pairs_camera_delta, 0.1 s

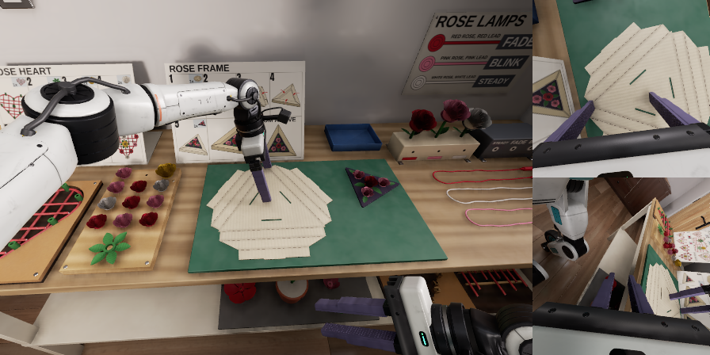R 108 249 423, -75 25 61, -24 -97 11, 32. L 1 7 679, 21 72 66, -2 68 -73, 128. Base. Head 13 44. Camera 1273, 0 -72 -70

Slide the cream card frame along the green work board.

R: position x=+0 y=+0 z=+0 | L: position x=+0 y=+6 z=+6 rotation rx=+0.2 ry=+0.0 rz=+0.0 | base forward=+0 left=+0 turn_left=+0.0
